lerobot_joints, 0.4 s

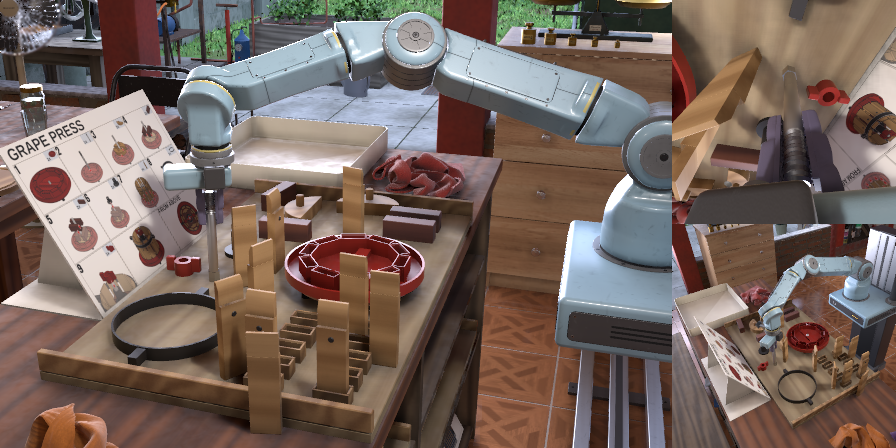R joints 1 68 43 50 -67 88 -113, 733 167 131, 0 0 -100, 87 49 1, 15. Torso joints 583. Base. Camera 167 1302 621, 28 -88 -37, -95 -30 0
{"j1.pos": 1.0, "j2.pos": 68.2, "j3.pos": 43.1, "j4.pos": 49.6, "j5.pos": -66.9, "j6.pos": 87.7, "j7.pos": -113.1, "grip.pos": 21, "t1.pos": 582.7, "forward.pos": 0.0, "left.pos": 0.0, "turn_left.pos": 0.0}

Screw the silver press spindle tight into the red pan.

{"j1.pos": 0.8, "j2.pos": 66.7, "j3.pos": 42.8, "j4.pos": 49.0, "j5.pos": -66.6, "j6.pos": 89.7, "j7.pos": -114.4, "grip.pos": 1, "t1.pos": 582.7, "forward.pos": 0.0, "left.pos": 0.0, "turn_left.pos": 0.0}
